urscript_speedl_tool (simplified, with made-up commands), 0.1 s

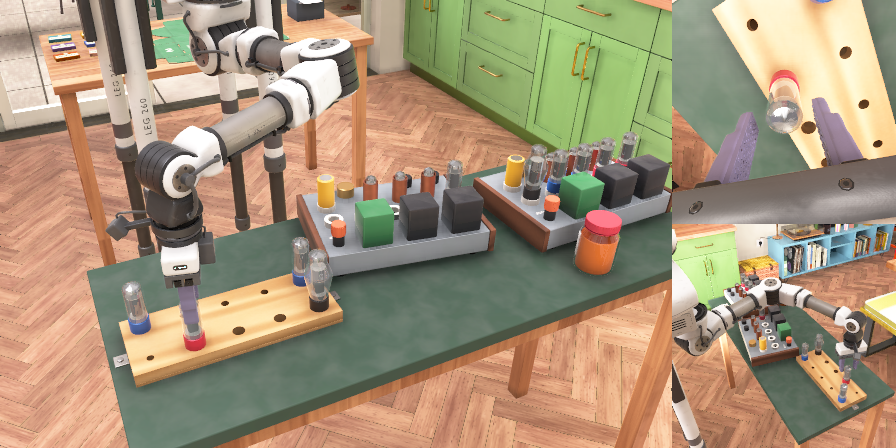R -223 623 753, 0 100 0, -18 0 98, 48. Base. Camera 729, -1 54 84, 100 1 0

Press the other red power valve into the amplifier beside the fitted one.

speedl(in_tool([0.002, 0.003, 0.017, 0.00, 0.00, 0.00]), a=5)
rq_move(236)
set_base([0.000, 0.000, 0.00])
